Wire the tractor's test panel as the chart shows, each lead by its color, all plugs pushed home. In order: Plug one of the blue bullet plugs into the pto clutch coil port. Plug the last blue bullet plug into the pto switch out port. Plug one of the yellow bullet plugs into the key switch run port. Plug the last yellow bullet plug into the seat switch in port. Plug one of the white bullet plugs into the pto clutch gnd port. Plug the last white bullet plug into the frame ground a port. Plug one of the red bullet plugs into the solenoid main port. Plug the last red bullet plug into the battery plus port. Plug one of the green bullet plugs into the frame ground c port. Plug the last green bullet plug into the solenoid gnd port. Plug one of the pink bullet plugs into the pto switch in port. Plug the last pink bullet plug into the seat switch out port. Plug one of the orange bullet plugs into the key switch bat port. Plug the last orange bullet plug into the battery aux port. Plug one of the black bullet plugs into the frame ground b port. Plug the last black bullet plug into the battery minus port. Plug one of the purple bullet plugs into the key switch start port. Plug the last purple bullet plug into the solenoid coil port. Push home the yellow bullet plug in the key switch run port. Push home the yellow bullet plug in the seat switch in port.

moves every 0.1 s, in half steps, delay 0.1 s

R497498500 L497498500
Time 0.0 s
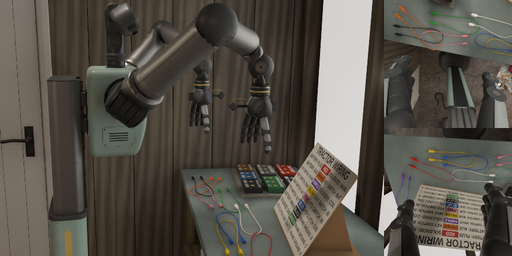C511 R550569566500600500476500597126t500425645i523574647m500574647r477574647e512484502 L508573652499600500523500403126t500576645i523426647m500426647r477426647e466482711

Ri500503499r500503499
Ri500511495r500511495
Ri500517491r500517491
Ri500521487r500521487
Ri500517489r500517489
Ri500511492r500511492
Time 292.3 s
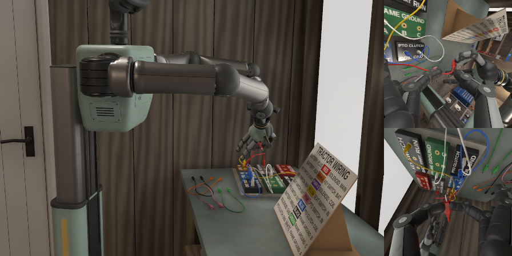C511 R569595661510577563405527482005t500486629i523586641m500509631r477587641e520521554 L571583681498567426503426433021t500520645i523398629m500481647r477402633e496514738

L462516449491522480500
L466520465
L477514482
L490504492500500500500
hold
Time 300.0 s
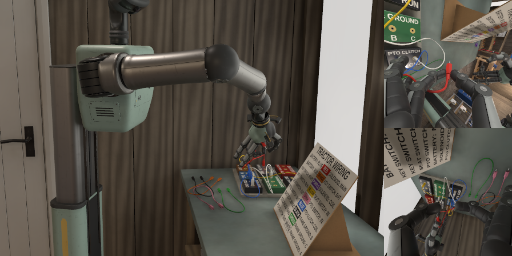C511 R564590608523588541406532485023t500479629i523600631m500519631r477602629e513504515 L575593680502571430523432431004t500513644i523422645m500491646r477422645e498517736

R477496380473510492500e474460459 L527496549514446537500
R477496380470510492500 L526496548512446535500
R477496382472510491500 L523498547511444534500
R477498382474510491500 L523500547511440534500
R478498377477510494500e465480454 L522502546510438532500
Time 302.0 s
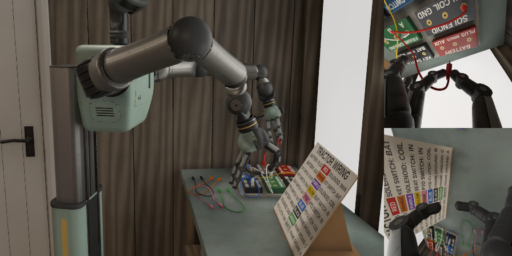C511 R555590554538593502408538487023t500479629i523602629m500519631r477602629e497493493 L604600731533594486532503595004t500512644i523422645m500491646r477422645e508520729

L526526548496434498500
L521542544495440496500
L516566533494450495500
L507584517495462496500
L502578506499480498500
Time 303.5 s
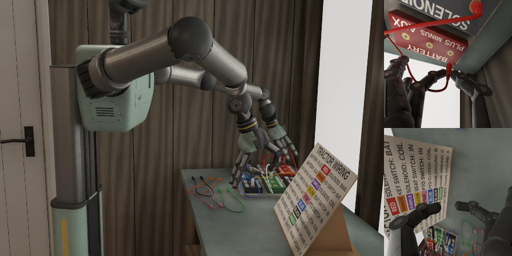C511 R555590554538593502408538487023t500479629i523602629m500519631r477602629e497493493 L611624744538592502473509596004t500512644i523422645m500491646r477422645e514533722

L496496498
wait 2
L495502496501500502500
L495506496
L494512495502500503500
L494516495
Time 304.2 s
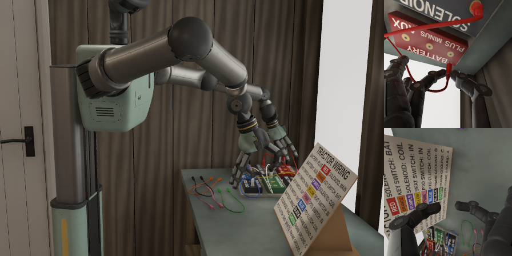C511 R556590554538593502408538487023t500479629i523602629m500519631r477602629e497493493 L611625744537593503473508596004t500513644i523422645m500491646r477422645e515534720

L494514495503500500500
L495508496
L496506498
L496506498
L495506496
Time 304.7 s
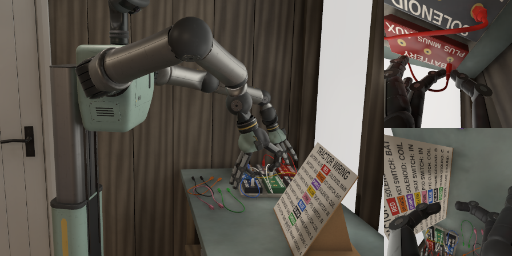C511 R555590554538593502408538487023t500479629i523602629m500519631r477602629e497493493 L610629743537593504473506596004t500512644i523422645m500491646r477422645e516536719

L497506495
L496504498
hold
hold
hold
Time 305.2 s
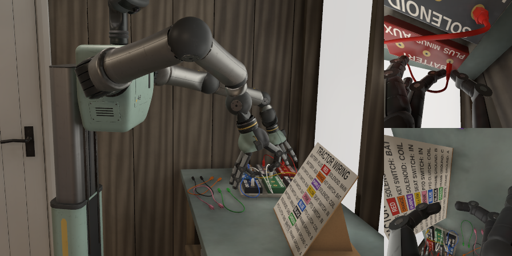C511 R555590554538593502408538487023t500479629i523602629m500519631r477602629e497493493 L610630743537593504473506596004t500512644i523422645m500491646r477422645e516536718

L496508498500500497500
L495512496501500494500
L493516497
L496516498
L496520498
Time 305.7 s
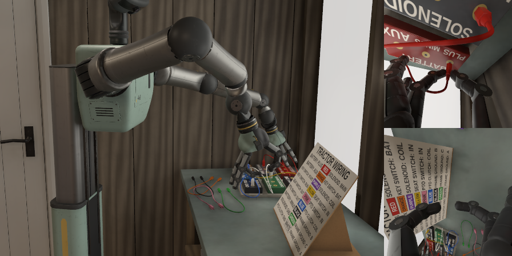C511 R555590554538593502408538487023t500479629i523602629m500519631r477602629e497493493 L610631743539592505473507596004t500512644i523422645m500491646r477422645e515537720

L496522498
hold
hold
L496506498
L496500498
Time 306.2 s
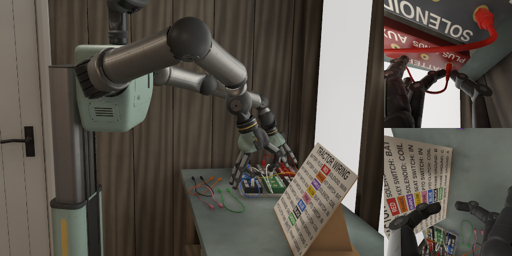C511 R555590554538593502408538487023t500479629i523602629m500519631r477602629e497493493 L610633743539592505473507596004t500512644i523422645m500490646r477422645e515538719

L496498498
hold
hold
hold
Lt500481490i500493497m500530481r500494497
Lt500496497i500484491m500509494r500484491
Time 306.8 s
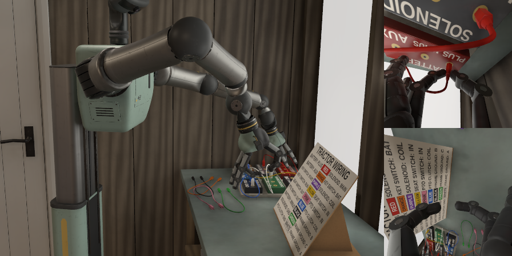C511 R555590554538593502408538487023t500479629i523602629m500519631r477602629e497493493 L610633743539592505473507596004t500512644i523422645m500490646r477422645e515538720

Lt500507501i500480488m500493500r500482489
Lt500508501i500484489m500491500r500483489
Lt500508501i500488491m500490501r500489492
Lt500505501m500494501r500493494
R496498498 Lt500502500m500499500
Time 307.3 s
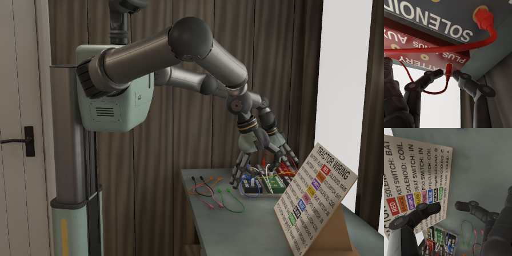C511 R556590554538593502408538487023t500479629i523602629m500519631r477602629e497493493 L610633743539592504473507596021t500520645i523399631m500481646r477399631e515538720

L495492496m500501500
L491474497
L485450496r500498498
L478424493e473456538
L474406491
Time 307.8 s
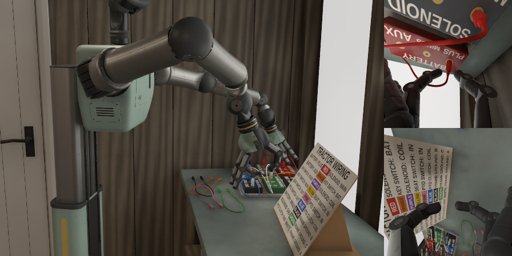C511 R556590554538593502408538487023t500479629i523602629m500519631r477602629e497493493 L608624743539592505473507596022t500521645i523397629m500481646r477402633e509532727

L474398491r500498498
L480398492
L488396494
L495400496r500497498
L498422497
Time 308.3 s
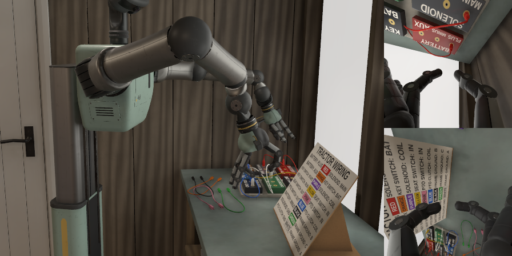C511 R555590554538593502408538487023t500479629i523602629m500519631r477602629e497493493 L604596741539592505473507596022t500521645i523397629m500481646r477403634e502521734

L496446498r500496497
L496472498r500496496
hold
Lr500497497
Lr500498498
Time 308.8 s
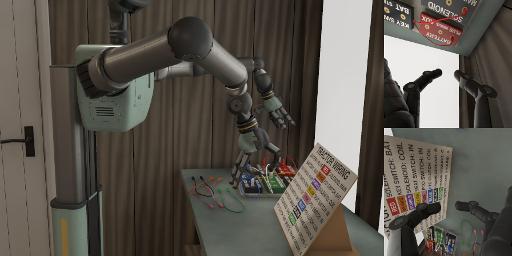C511 R555590554538593502408538487023t500479629i523602629m500519631r477602629e497493493 L604589741539592505473507596022t500521645i523397629m500481646r477401632e502519734

B500499500
B502493500
B505481500
Lr500497498 B509468500
B512457500
